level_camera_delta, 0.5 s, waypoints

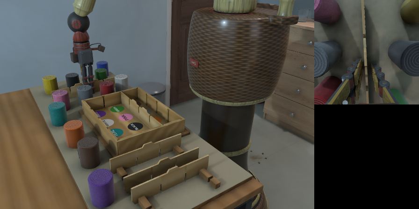R -300 459 1052, 0 100 0, -56 0 83, 22. Base. Camera 1257, 0 45 89, 100 0 0

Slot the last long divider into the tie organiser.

R500500500500500500478 B500500500
